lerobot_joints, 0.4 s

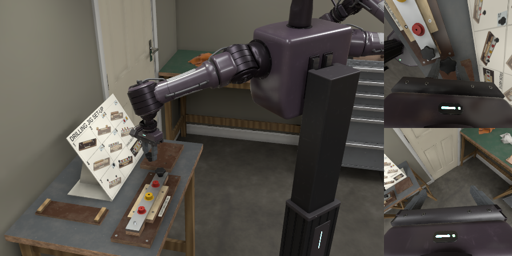R joints 96 128 -61 134 -65 27 -81, 362 -412 516, 72 24 -66, 26 -96 -7, 110. L joints 44 70 -65 95 -71 -17 39, 409 387 115, 0 1 -100, 94 34 0, 36. Torso joints 921. Base. Camera -833 950 968, 75 -46 -47, -53 -85 -1
{"right_j1.pos": 96.1, "right_j2.pos": 128.1, "right_j3.pos": -61.1, "right_j4.pos": 133.8, "right_j5.pos": -64.9, "right_j6.pos": 26.8, "right_j7.pos": -81.1, "right_grip.pos": 100, "left_j1.pos": 43.7, "left_j2.pos": 69.7, "left_j3.pos": -65.5, "left_j4.pos": 95.0, "left_j5.pos": -71.3, "left_j6.pos": -16.6, "left_j7.pos": 39.1, "left_grip.pos": 33, "t1.pos": 920.9, "forward.pos": 0.0, "left.pos": 0.0, "turn_left.pos": 0.0}

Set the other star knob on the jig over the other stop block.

{"right_j1.pos": 96.0, "right_j2.pos": 128.0, "right_j3.pos": -61.1, "right_j4.pos": 133.7, "right_j5.pos": -64.9, "right_j6.pos": 26.6, "right_j7.pos": -81.0, "right_grip.pos": 100, "left_j1.pos": 34.6, "left_j2.pos": 87.2, "left_j3.pos": -66.4, "left_j4.pos": 105.3, "left_j5.pos": -59.6, "left_j6.pos": -10.7, "left_j7.pos": 43.6, "left_grip.pos": 23, "t1.pos": 920.9, "forward.pos": 0.1, "left.pos": 0.1, "turn_left.pos": 0.0}
